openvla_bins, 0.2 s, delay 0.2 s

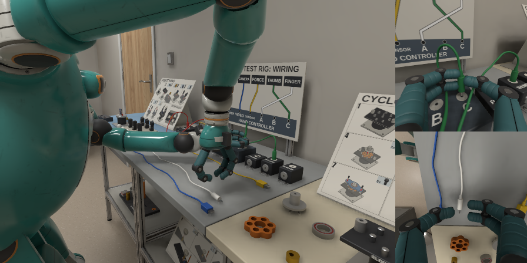R 43 123 632, -1 97 24, 79 -14 60, 20, tips 0 -19 129, 12 18 131, -12 18 131. L 181 26 901, 97 -6 22, 23 32 -92, 5, tips 0 12 128, 12 -10 130, -12 -11 130. Base. Camera 1126, 1 -97 -25

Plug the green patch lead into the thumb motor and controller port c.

128 128 128 128 128 128 41 128 128 128 128 128 128 128 128 128 128 131 129 128 128 128 0 128 128 128 128 128 128 128 128 128 128 128 128
